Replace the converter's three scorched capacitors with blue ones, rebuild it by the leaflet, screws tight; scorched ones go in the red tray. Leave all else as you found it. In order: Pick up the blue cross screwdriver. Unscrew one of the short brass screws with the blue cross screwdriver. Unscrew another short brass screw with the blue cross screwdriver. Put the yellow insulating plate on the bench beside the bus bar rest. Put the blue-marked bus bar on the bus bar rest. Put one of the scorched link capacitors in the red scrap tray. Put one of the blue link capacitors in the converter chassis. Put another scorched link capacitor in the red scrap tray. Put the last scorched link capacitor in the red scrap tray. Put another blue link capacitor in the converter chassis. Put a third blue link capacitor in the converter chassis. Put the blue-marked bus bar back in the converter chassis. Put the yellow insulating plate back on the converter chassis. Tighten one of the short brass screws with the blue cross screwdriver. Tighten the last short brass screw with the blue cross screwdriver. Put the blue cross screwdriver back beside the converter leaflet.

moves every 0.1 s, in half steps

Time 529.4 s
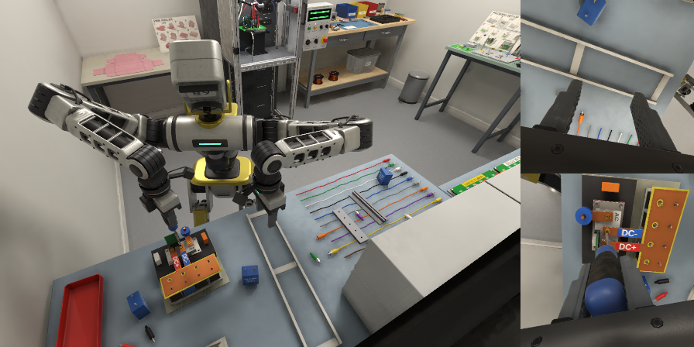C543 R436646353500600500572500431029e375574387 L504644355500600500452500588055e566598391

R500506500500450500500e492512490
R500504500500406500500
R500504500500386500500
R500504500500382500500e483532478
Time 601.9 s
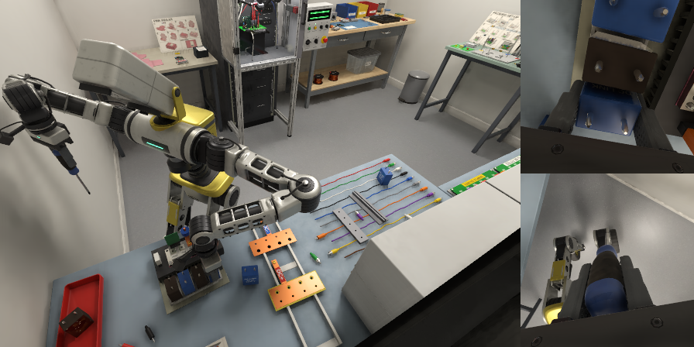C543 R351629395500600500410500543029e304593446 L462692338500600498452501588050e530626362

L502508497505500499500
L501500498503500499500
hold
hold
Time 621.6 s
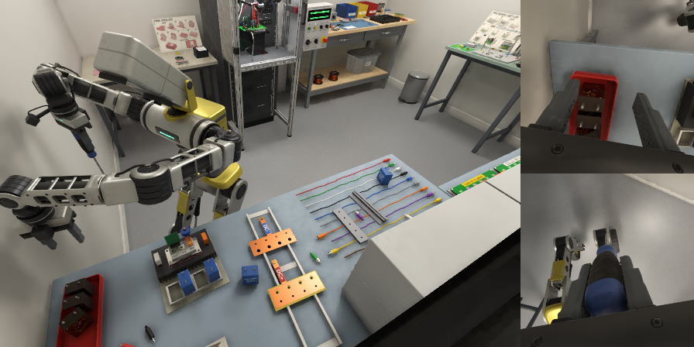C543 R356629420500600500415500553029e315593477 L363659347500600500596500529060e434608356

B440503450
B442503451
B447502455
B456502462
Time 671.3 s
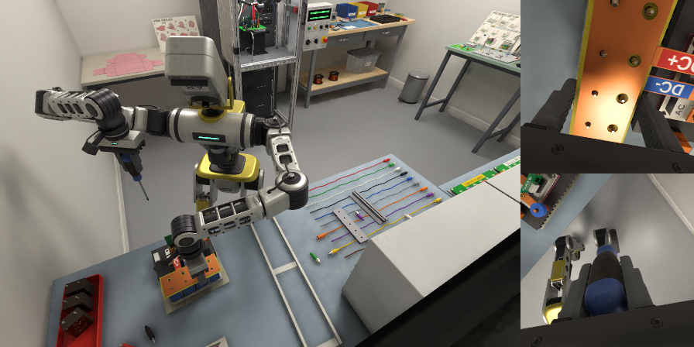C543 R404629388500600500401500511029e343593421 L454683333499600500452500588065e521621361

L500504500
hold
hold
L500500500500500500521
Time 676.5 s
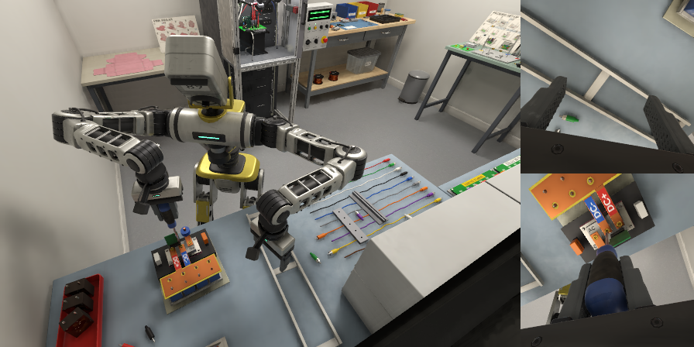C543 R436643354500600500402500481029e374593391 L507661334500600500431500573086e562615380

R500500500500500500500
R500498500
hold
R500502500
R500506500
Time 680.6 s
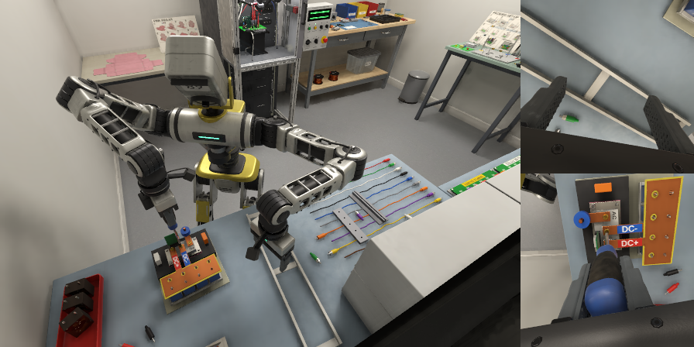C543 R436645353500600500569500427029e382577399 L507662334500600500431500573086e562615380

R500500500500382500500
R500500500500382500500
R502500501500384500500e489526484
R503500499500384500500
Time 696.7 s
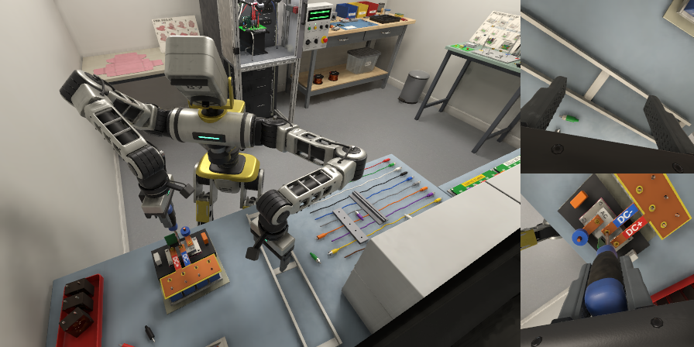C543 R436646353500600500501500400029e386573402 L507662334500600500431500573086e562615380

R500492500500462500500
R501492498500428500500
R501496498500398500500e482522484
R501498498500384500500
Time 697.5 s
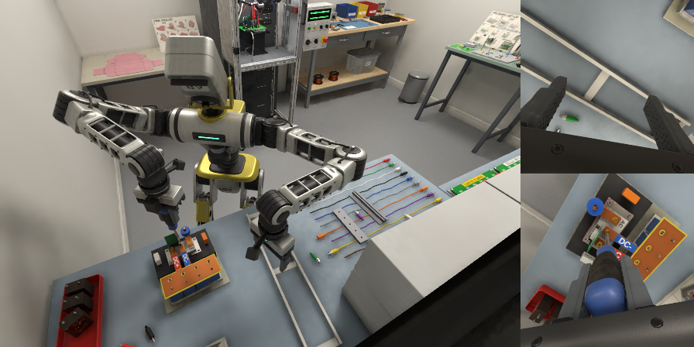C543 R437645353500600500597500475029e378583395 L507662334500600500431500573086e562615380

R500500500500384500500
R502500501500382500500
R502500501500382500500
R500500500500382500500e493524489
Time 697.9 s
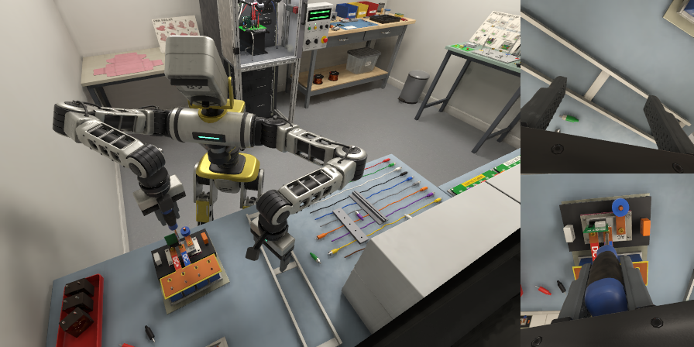C543 R437645353500600500573500568029e376589392 L507662334500600500431500573086e562615380

R500500500500382500500
R500498500500382500500
R499500502502382501500
R499500502502382501500e496520491
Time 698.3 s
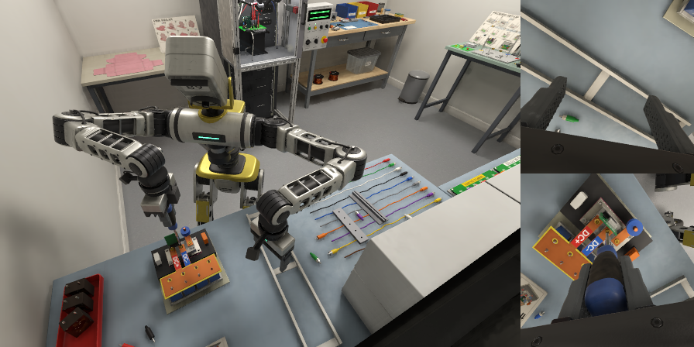C543 R437645353500600500503500600029e375595390 L507662334500600500431500573086e562615380

R500500500500382500500
R500500500500382500500
R500500500502382501500e498520492
R500500500500382500500
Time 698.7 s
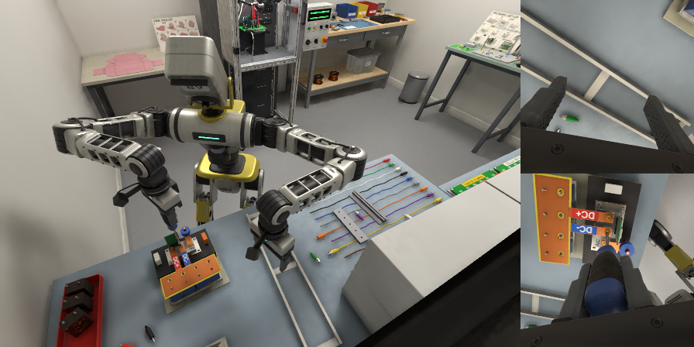C543 R436645353500600500417500556029e374599388 L507662334500600500431500573086e562615380

R500500500500386500500
R499506502502404501500
R500510500502428501500e499510497
R500506500500460500500
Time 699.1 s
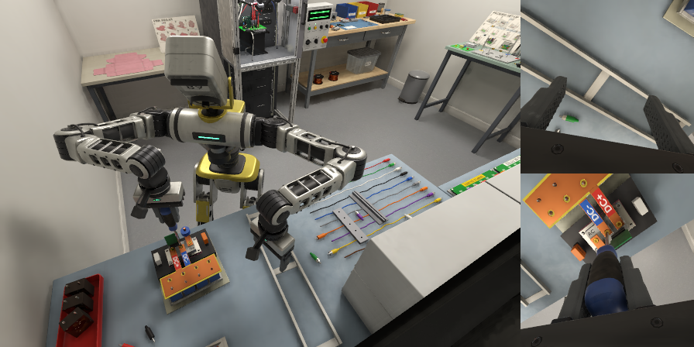C543 R436646353500600500401500487029e374603386 L507662334500600500431500573086e562615380

R500502500500486500500
hold
hold
R500502500500550500500
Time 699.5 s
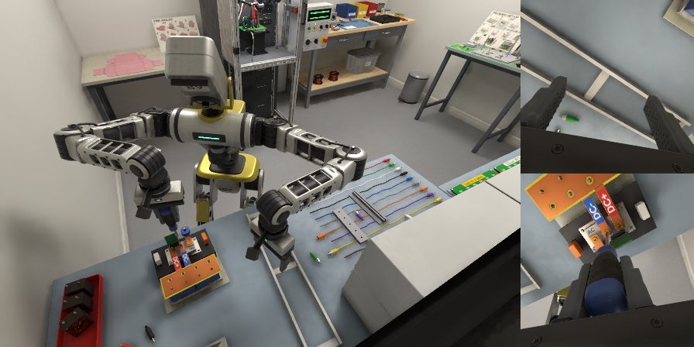C543 R436646353500600500402500481029e374603387 L507662334500600500431500573086e562615380

R500502500500600500500
R500502500500616500500
R500502500500616500500e499478509
R500502500500616500500
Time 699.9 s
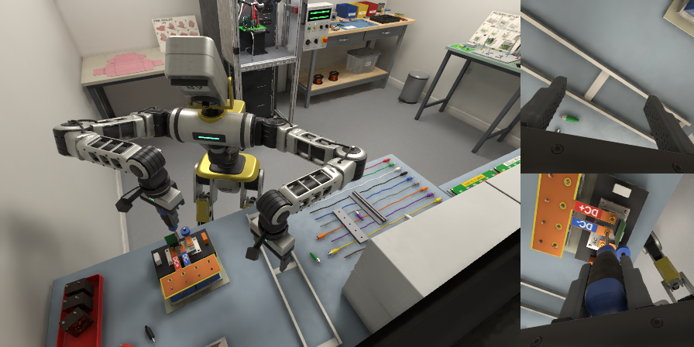C543 R437646353500600500418500558029e374599388 L507661334500600500431500573086e562615380

R500502500500616500500
R502502501500616500500
R502502501500618500500e505476510
R500502500500618500500
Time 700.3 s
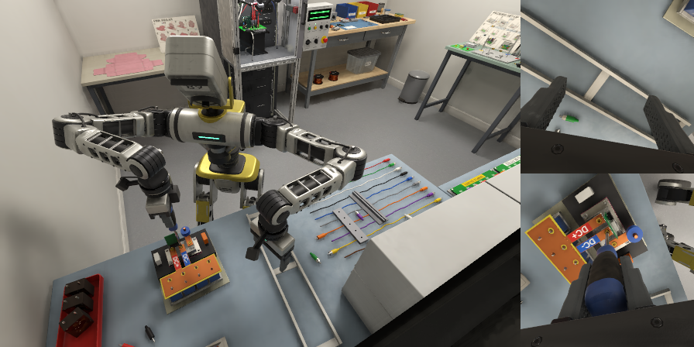C543 R437646353500600500493500600029e374595390 L507662334500600500431500573086e562615380

R501502498500616500500
R501502498500616500500
R500502500500616500500e509472512
R500502500500616500500
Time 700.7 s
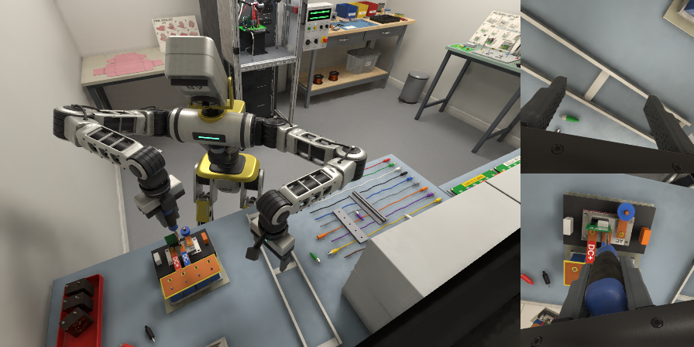C543 R437646353500600500573500568029e376590392 L507662334500600500431500573086e562615380

R500502500499618502500
R500502500500618500500
R500502500500616500500e514472515
R500502500500616500500
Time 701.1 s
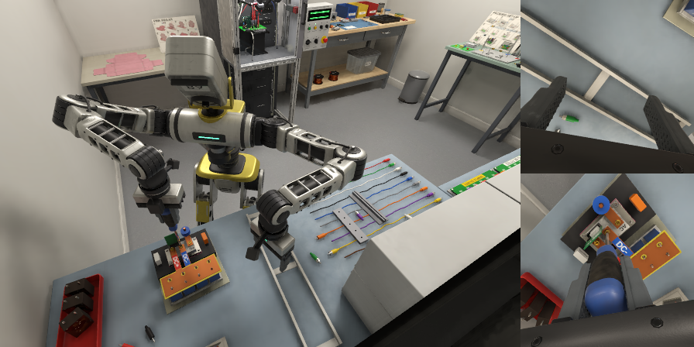C543 R436646353500600500599500486029e378584395 L507662334500600500431500573086e562615380

R500502500500616500500
R500502500500616500500
R500502500500616500500e524468519
R500502500500616500500
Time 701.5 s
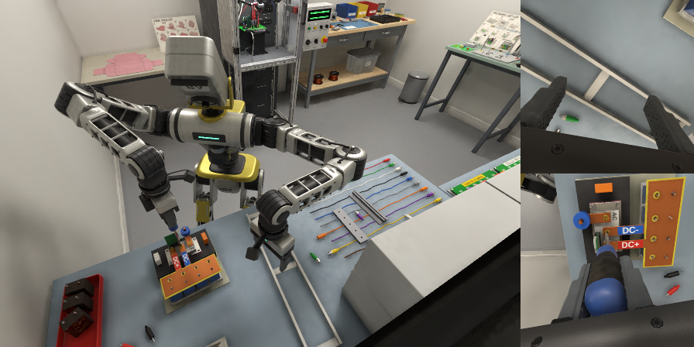C543 R436646353500600500552500415029e382577399 L507661334500600500431500573086e562615380

R500502500500610500500
R500502500500568500500
hold
R500502500500502500500
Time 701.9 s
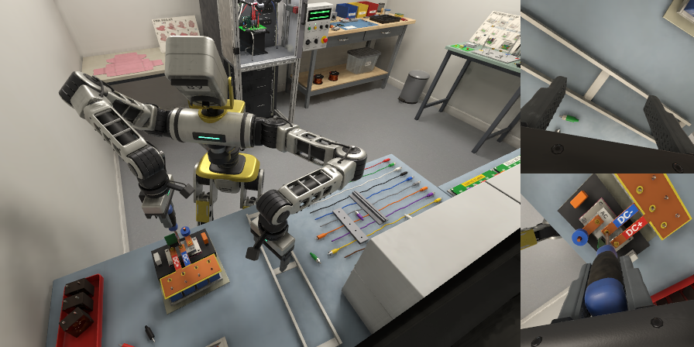C543 R436646353500600500502500400029e385574402 L507662334500600500431500573086e562615380

hold
R501502498500496500500
R501496498500484500500
R503492499500464500500
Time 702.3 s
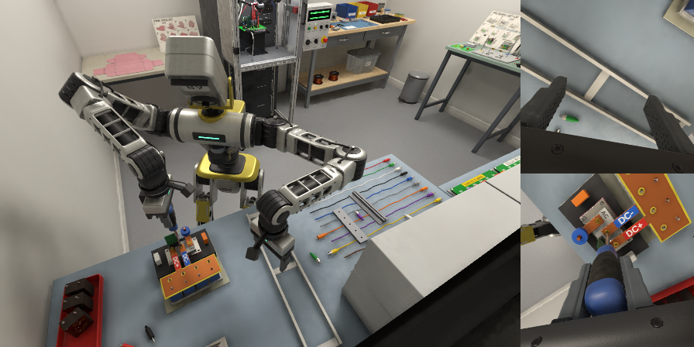C543 R436646353500600500510500400029e385574401 L507662334500600500431500573086e562615380

R502492501500428500500
R500496500500398500500
R498500499500384500500
R500500500500382500500e483526482
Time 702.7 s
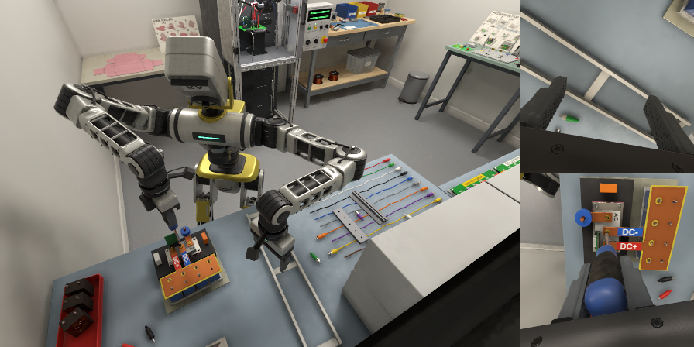C543 R436645353500600500576500435029e381579398 L507662334500600500431500573086e562615380

R500500500500382500500
R500500500500382500500
R500500500500382500500
R502498501500382500500e489524487
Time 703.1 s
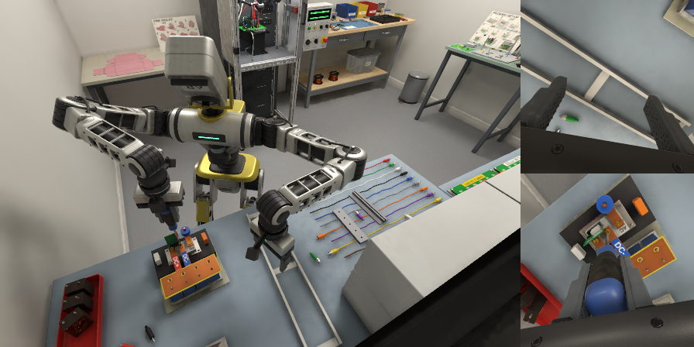C543 R437645353500600500600500508029e377586394 L507662334500600500431500573086e562615380

R502500501500382500500
R500500500500384500500
R498500499500384500500
R500500500500382500500e493522491
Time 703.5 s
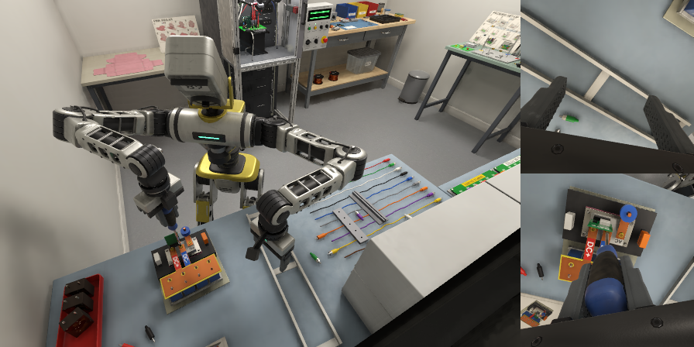C543 R437645353500600500556500583029e375591391 L507662334500600500431500573086e562615380

R500500500500382500500
R500500500502382501500
R500500500502382501500
R500500500500382500500e495518492
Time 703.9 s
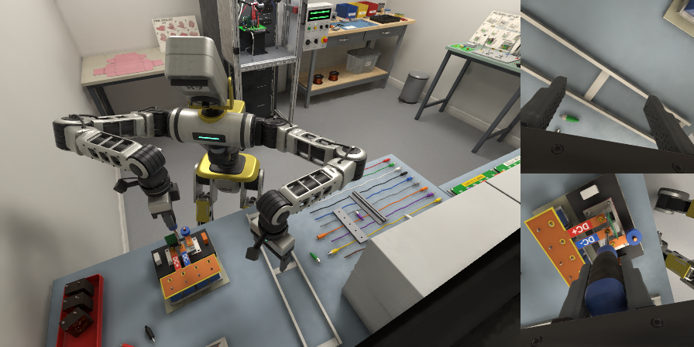C543 R437645353500600500460500591029e374597389 L507662334500600500431500573086e562615380

R499500502500382500500
R499498502500382500500
R500500500502382501500
R501502498502384501500e499516495
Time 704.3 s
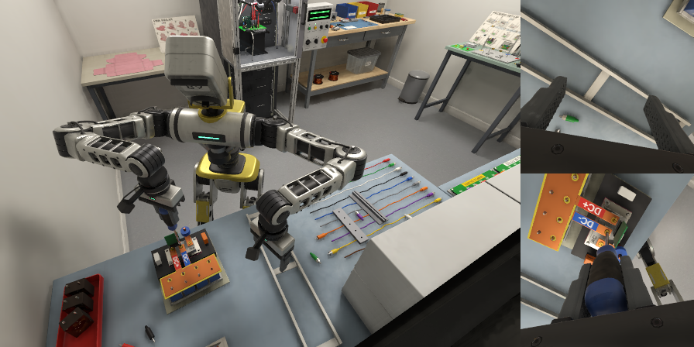C543 R436645353500600500407500536029e374601387 L507662334500600500431500573086e562615380

R500506500500404500500
R500508500500428500500
R500506500500460500500
R500504500500486500500
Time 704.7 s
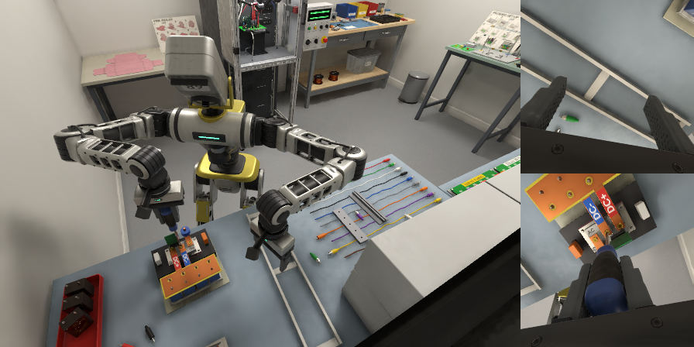C543 R436646353500600500402500481029e374604386 L507662334500600500431500573086e562615380

hold
hold
R500504500500550500500
R500504500500600500500
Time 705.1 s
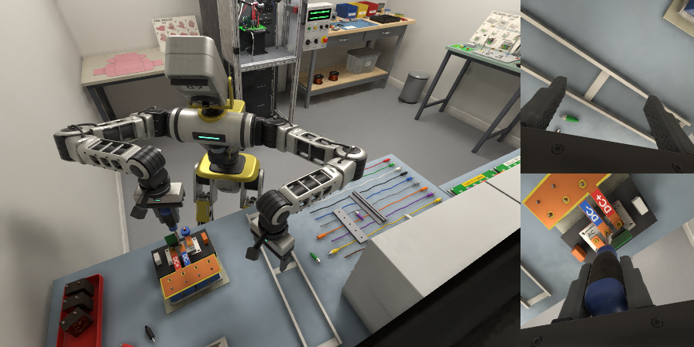C543 R436646353500600500400500506029e373603386 L507662334500600500431500573086e562615380

R500502500500618500500e499480509
R500502500500618500500
R500502500500618500500
R502502501500616500500
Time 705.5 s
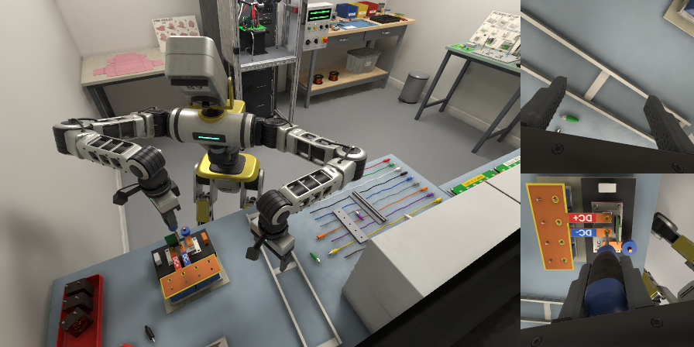C543 R436646353500600500442500581029e374599388 L507662334500600500431500573086e562615380

R502502501500616500500e504474509
R500502500500616500500
R500502500500618500500
R500502500500618500500
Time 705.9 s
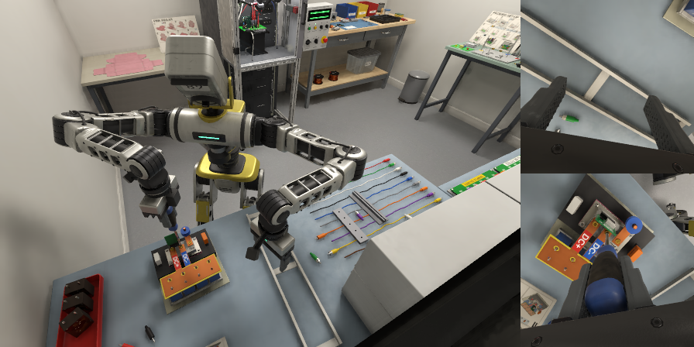C543 R437646353500600500516500599029e374594390 L507662334500600500431500573086e562615380

R500502500500616500500e507474511
R501502498500616500500
R501502498500616500500
R500502500500618500500
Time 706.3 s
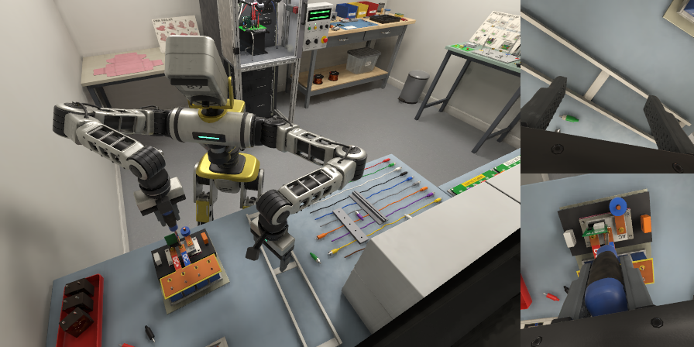C543 R437646353500600500591500541029e376589392 L507662334500600500431500573086e562615380

R500502500500618500500e512472514
R500502500500612500500
R500502500500586500500
R500502500500558500500
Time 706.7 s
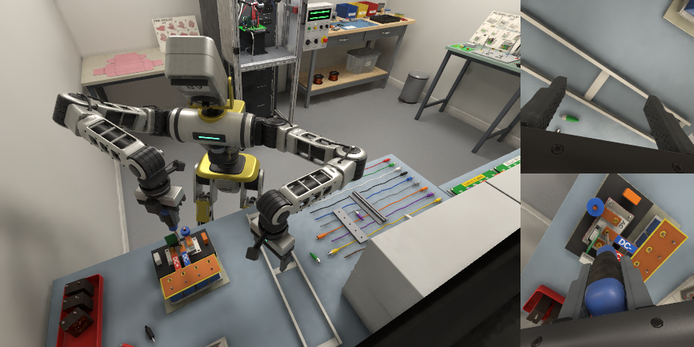C543 R437646353500600500596500472029e378584395 L507662334500600500431500573086e562615380

R500500500500476500500
hold
hold
hold
hold
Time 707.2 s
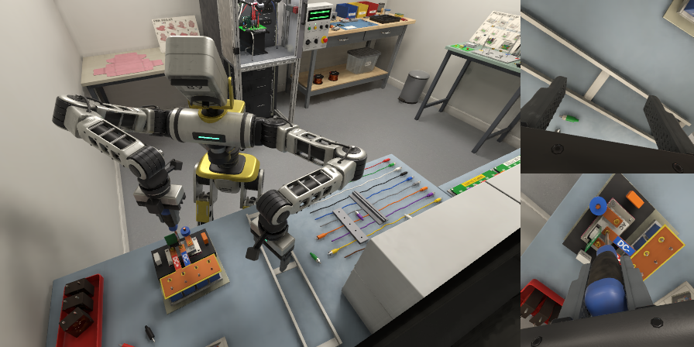C543 R437646353500600500599500487029e377585395 L507662334500600500431500573086e562615380

R500496500
R500494500
R500492500
R500490500
R500484500
R500486500
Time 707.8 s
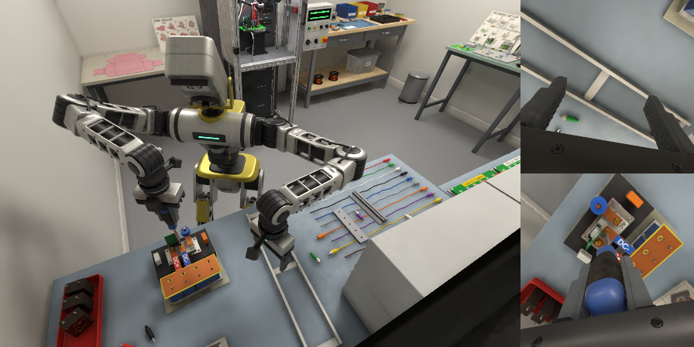C543 R436644353500600500599500487029e378584395 L507661334500600500431500573086e562615380

R500490500
R500496500
hold
hold
R500498500500496500500
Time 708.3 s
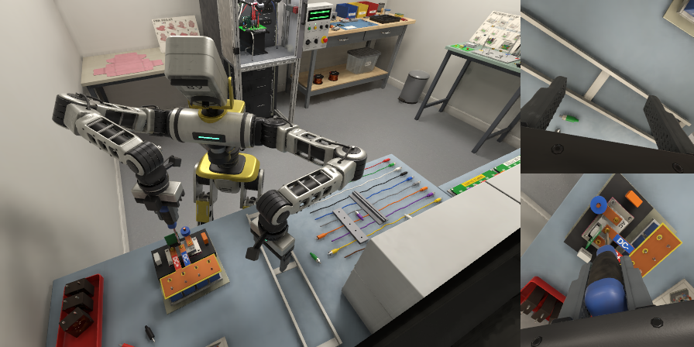C543 R436643353500600500599500487029e378584395 L507662334500600500431500573086e562615380

R500494500500492500500
R498490499500474500500
R497490498500450500500
R495494497500422500500e492514493
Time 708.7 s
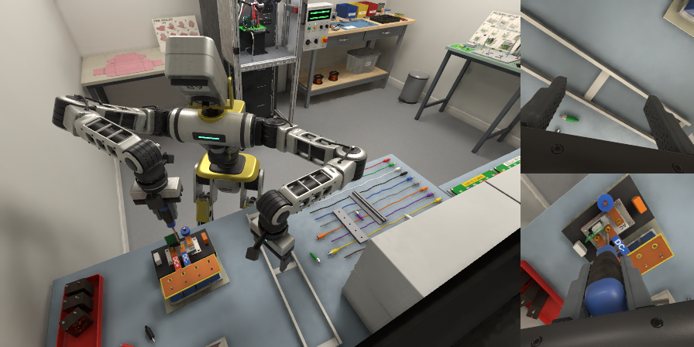C543 R436641353500600500599500516029e377585395 L507662334500600500431500573086e562615380

R493498496500402500500
R493498496500392500500
R493500496500390500500
R493500496500388500500e491520492
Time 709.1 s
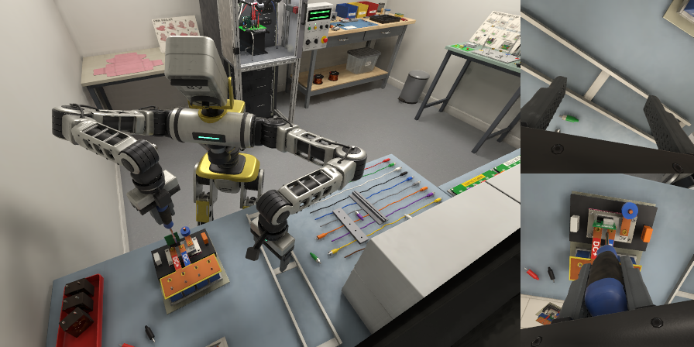C543 R434641352500600500556500583029e375591392 L507662334500600500431500573086e562615380

R492500498500388500500
R492500498500388500500
R493500496500388500500
R493500496500388500500
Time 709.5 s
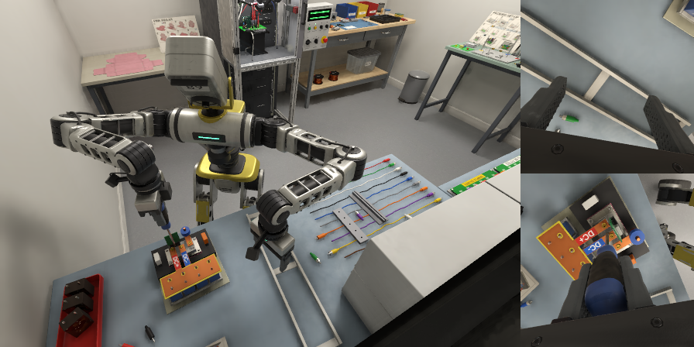C543 R433641351500600500474500597029e373596390 L507662334500600500431500573086e562615380

R493500496502388501500e497518493
R493500496502388501500e496516495
R493500496500388500500e497516493
R492502498500396500500e494518494
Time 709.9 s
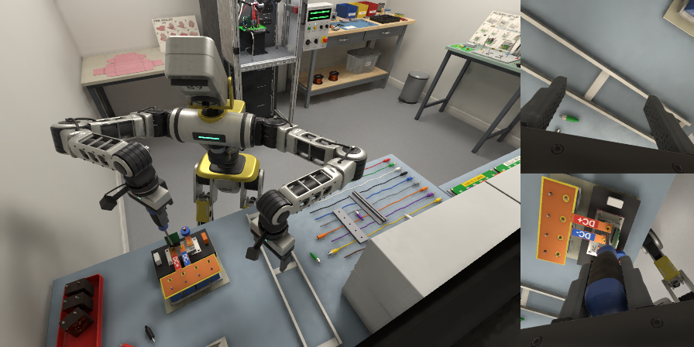C543 R431641350500600500411500545029e372600389 L507661334500600500431500573086e562615380

R492504498500408500500e496516495
R495510497500434500500
R498514499500460500500
R500514500499480502500
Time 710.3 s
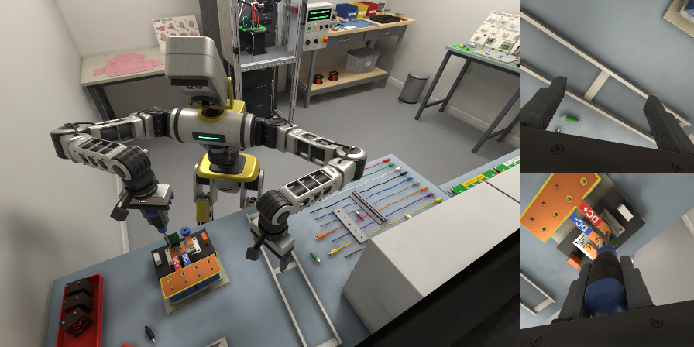C543 R430643350500600500400500505029e371603388 L507662334500600500431500573086e562615380

R500510500500502500500
R500504500500548500500
R500504500500594500500
R500504500500614500500
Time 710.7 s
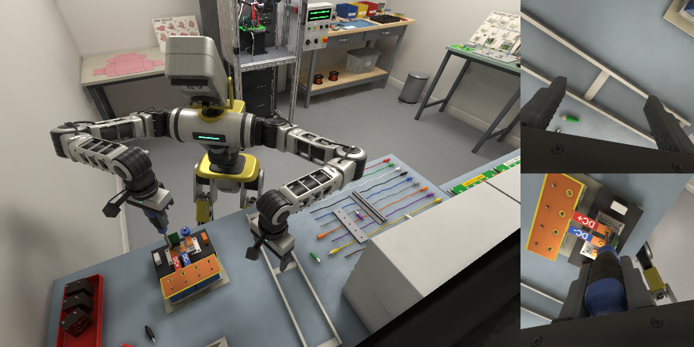C543 R430644350500600500411500546029e370602388 L507662334500600500431500573086e562615380

R502504501500618500500e499480509
R502504501500620500500
R503504499500620500500
R501502498500618500500
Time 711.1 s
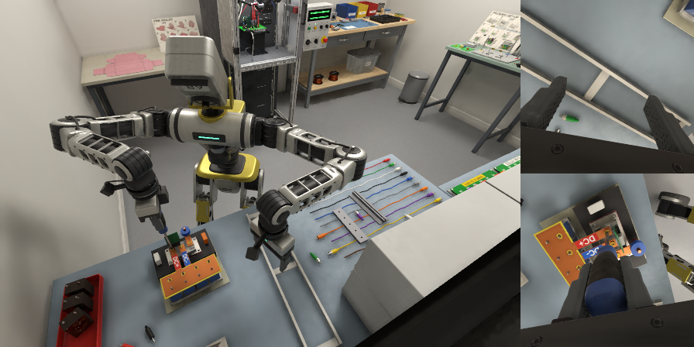C543 R430645350500600500481500598029e371598390 L507662334500600500431500573086e562615380

R501502498500616500500e501478510
R500502500498616499500
R500502500498616499500
R501502498500618500500
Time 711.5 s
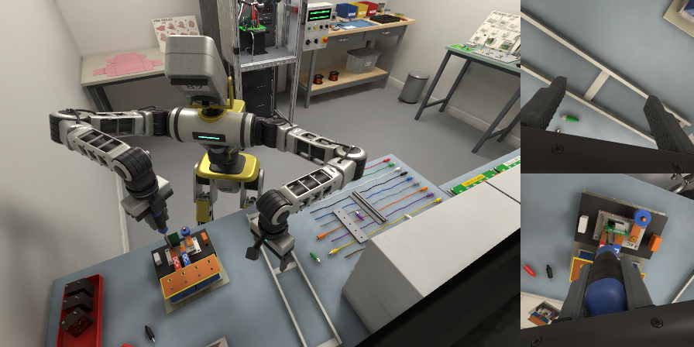C543 R430645350500600500564500577029e371594392 L507662334500600500431500573086e562615380

R501502498500618500500e509474512
R501502498498616499500
R500502500498616499500
R501502498500616500500
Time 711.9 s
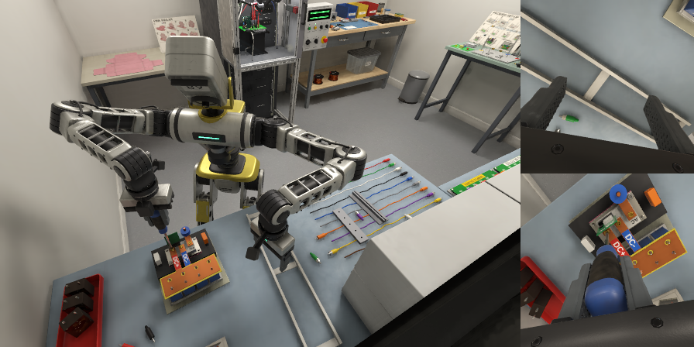C543 R430645350500600500600500510029e373589394 L507662334500600500431500573086e562615380

R501502498500616500500e512474512
R500502500500618500500
R500502500500618500500
R500502500500616500500
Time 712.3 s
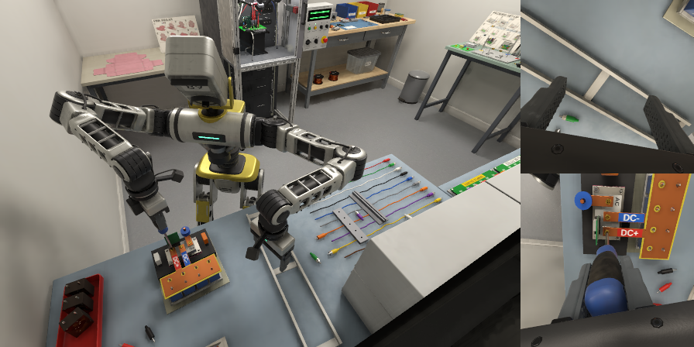C543 R430645350500600500562500421029e376583397 L507662334500600500431500573086e562615380

R500502500500616500500e520470517
R500502500500616500500
R500502500500608500500
R500502500500568500500
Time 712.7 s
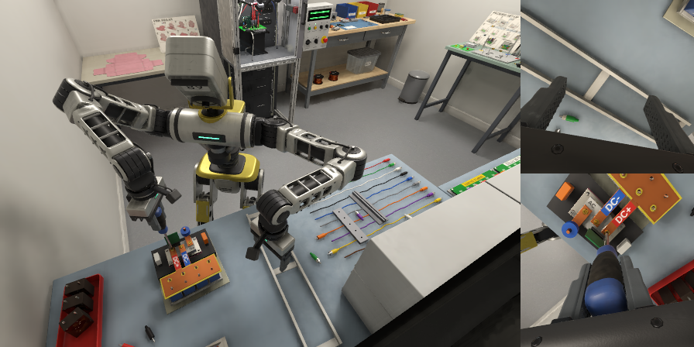C543 R430645350500600500485500401029e380577400 L507662334500600500431500573086e562615380

R500502500500524500500
hold
hold
R500498500500484500500
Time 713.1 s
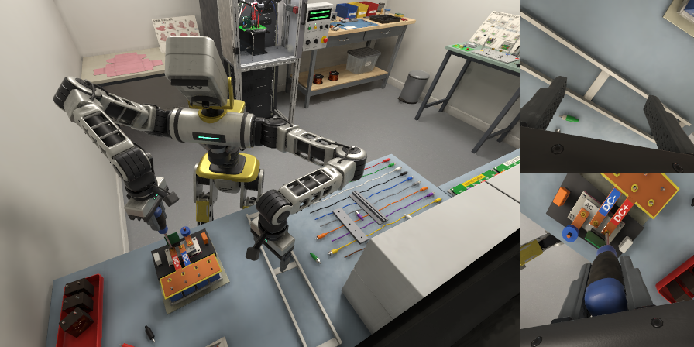C543 R430645350500600500482500402029e381576401 L507662334500600500431500573086e562615380

R501492498500462500500
R501492498500428500500
R500496500500398500500
R500500500500384500500
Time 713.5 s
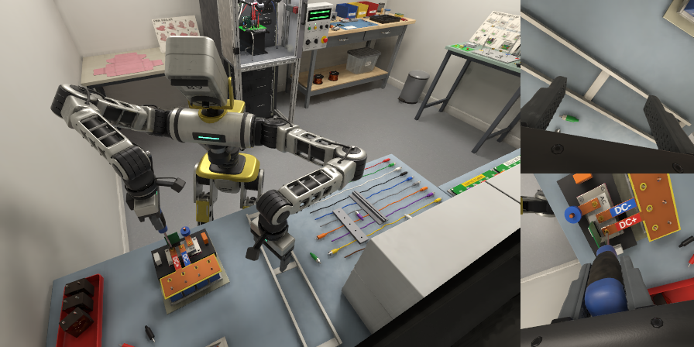C543 R430644350500600500542500409029e378580399 L507662334500600500431500573086e562615380

R502500501500382500500e486524485
R500498500500382500500
R500500500500382500500
R500500500500382500500
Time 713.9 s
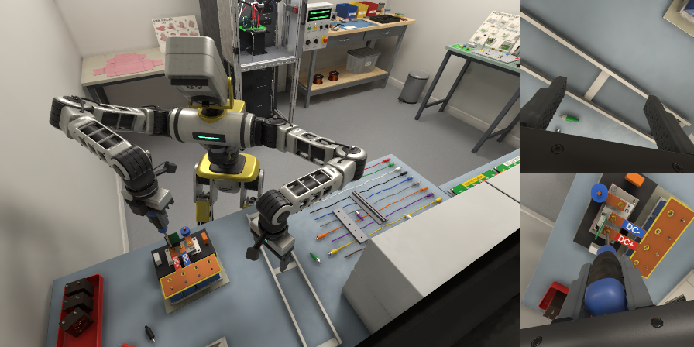C543 R431644350500600500597500476029e374586395 L507662334500600500431500573086e562615380

R500500500500382500500
R502500501500382500500e493520491
R502500501500382500500
R500498500500382500500
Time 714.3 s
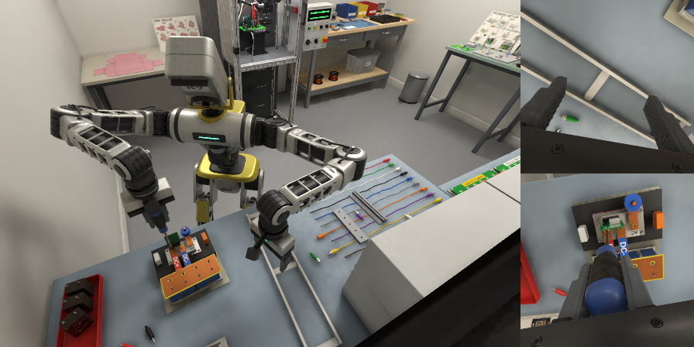C543 R431644350500600500579500561029e373591393 L507662334500600500431500573086e562615380

R499500502500384500500
R500500500500384500500
R500500500500382500500e498516492
R500500500502382501500
